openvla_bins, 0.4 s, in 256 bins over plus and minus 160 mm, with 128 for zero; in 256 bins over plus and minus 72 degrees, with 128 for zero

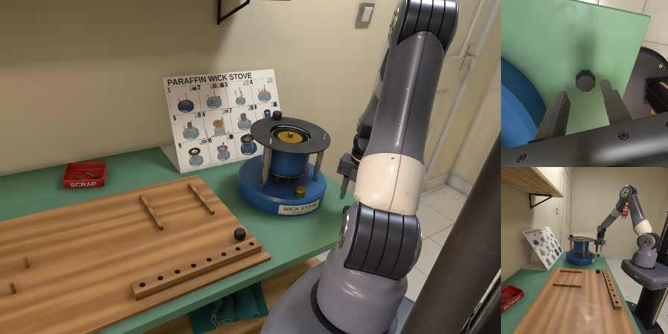R 287 87 1059, -11 85 51, 86 34 -38, 40. Base. Camera 650, 10 -85 -51

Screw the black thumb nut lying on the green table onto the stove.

128 129 128 128 130 128 94 128 128 128
